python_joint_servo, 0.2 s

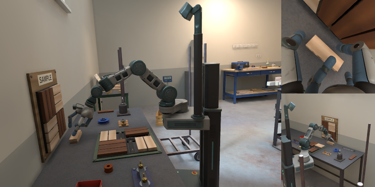R joints -61 36 39 84 3 25 94, 686 380 71, 51 18 -84, 33 -94 0, 155, tips 0 -87 158, 41 0 158, 0 87 158, 13 0 136. Torso joints 543. Base. Camera 98 1352 467, 18 -97 -19, -98 -17 -6
arm.servo_j([-1.060, 0.625, 0.677, 1.466, 0.053, 0.430, 1.633])
arm.gripper.move(0.155)
arm.move_thumb(0.000, -0.087, 0.158)
arm.move_index(0.041, 0.000, 0.158)
arm.move_middle(0.000, 0.087, 0.158)
arm.move_ring(0.013, 0.000, 0.136)
torso.move(0.543)
base.move(0.000, 0.000, 0.000)

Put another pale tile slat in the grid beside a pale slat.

arm.servo_j([-1.038, 0.613, 0.704, 1.436, 0.048, 0.430, 1.628])
arm.move_thumb(0.000, -0.086, 0.157)
